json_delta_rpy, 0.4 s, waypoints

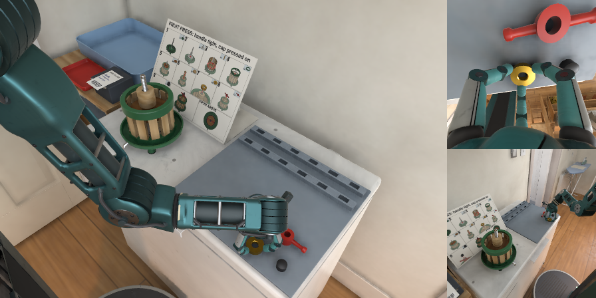R 411 -163 24, 1 0 -100, -49 -87 0, 40, tips 0 -27 153, 26 15 153, -25 15 153. Base. Camera 88 -459 789, 42 57 -71, 81 -59 1

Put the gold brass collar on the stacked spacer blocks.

{"arm": {"position": {"x": -0.7, "y": -0.1, "z": 3.7}, "rotation": {"roll": 0.2, "pitch": 0.2, "yaw": 0.0}, "grip": 0.15, "thumb": {"thumb_x": 0.0, "thumb_y": 20.4, "thumb_z": -11.0}, "index": {"index_x": -25.5, "index_y": -14.3, "index_z": -15.1}, "middle": {"middle_x": 25.6, "middle_y": -15.4, "middle_z": -15.1}}, "base": {"forward": 0.0, "left": 0.0, "turn_left": 0.1}}
